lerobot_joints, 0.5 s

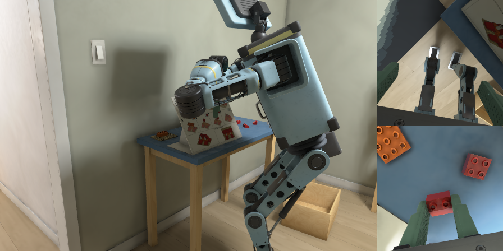R joints 107 77 -108 112 77 -66 19, 401 -419 61, 0 0 -100, 34 -94 0, 30. L joints 95 28 -67 143 88 -112 111, 279 107 229, 0 0 -100, 0 -100 0, 110. Torso joints 411. Base. Camera 193 1333 492, 16 -95 -26, -99 -17 1
{"right_j1.pos": 107.0, "right_j2.pos": 76.7, "right_j3.pos": -107.6, "right_j4.pos": 112.2, "right_j5.pos": 77.0, "right_j6.pos": -66.3, "right_j7.pos": 18.8, "right_grip.pos": 28, "left_j1.pos": 94.7, "left_j2.pos": 28.1, "left_j3.pos": -67.3, "left_j4.pos": 142.9, "left_j5.pos": 87.8, "left_j6.pos": -112.2, "left_j7.pos": 110.5, "left_grip.pos": 100, "t1.pos": 411.1, "forward.pos": 0.0, "left.pos": 0.0, "turn_left.pos": 0.0}

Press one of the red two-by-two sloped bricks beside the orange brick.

{"right_j1.pos": 107.9, "right_j2.pos": 51.8, "right_j3.pos": -105.1, "right_j4.pos": 95.6, "right_j5.pos": 82.3, "right_j6.pos": -68.9, "right_j7.pos": 5.9, "right_grip.pos": 1, "left_j1.pos": 94.7, "left_j2.pos": 28.2, "left_j3.pos": -67.2, "left_j4.pos": 142.9, "left_j5.pos": 87.9, "left_j6.pos": -112.2, "left_j7.pos": 110.5, "left_grip.pos": 100, "t1.pos": 410.5, "forward.pos": 0.0, "left.pos": 0.0, "turn_left.pos": 0.0}
